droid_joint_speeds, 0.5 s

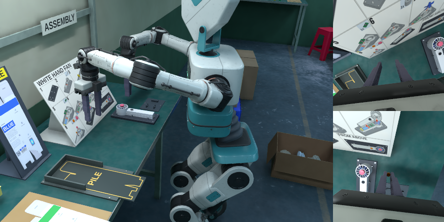R joints 99 39 -88 106 -81 95 -97, 432 -151 72, 1 0 -100, -25 -97 0, 13. L joints 116 26 -112 76 115 -86 13, 537 160 108, 0 0 -100, -53 -85 0, 50. Torso joints 231. Base. Camera 235 1311 755, 0 -88 -47, -100 -2 4

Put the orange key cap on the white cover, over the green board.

[0.05, -0.54, 0.00, -0.12, 0.07, -0.06, 0.43, 0.93, 0.00, 0.00, 0.00, 0.00, 0.00, 0.00, 0.00, 0.61, 0.000, 0.000, 0.000, 0.000]
